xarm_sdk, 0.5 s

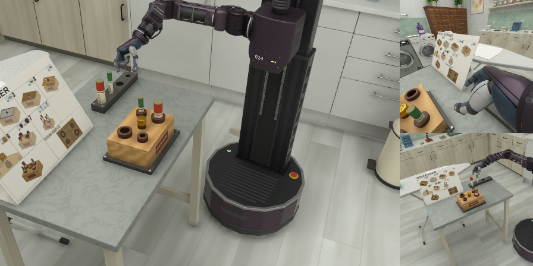R 531 -384 203, 56 38 -73, 54 -84 -2, 27, tips 13 12 104, 13 67 106, 5 36 62, -8 34 54, -18 33 49. Base. Camera 1599 446 996, -70 -34 -63, -47 88 5
arm.set_servo_cartesian([530.9, -384.2, 202.8, -178.5, -42.8, 31.7])
arm.set_gripper_position(288)
arm.move_thumb(12.5, 11.7, 104.5)
arm.move_index(12.6, 66.9, 105.6)
arm.move_middle(5.3, 36.2, 62.1)
arm.move_ring(-8.3, 34.3, 54.0)
arm.move_little(-17.7, 32.8, 48.5)
base.move(0.0, 0.0, 0.0)

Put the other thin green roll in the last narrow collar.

arm.set_servo_cartesian([466.3, -486.5, 168.0, -179.6, -43.6, 20.6])
arm.set_gripper_position(289)
arm.move_thumb(12.2, 11.6, 104.5)
arm.move_index(12.7, 67.5, 105.0)
arm.move_middle(5.3, 36.1, 61.9)
arm.move_ring(-8.3, 33.9, 55.3)
arm.move_little(-17.6, 32.9, 49.6)
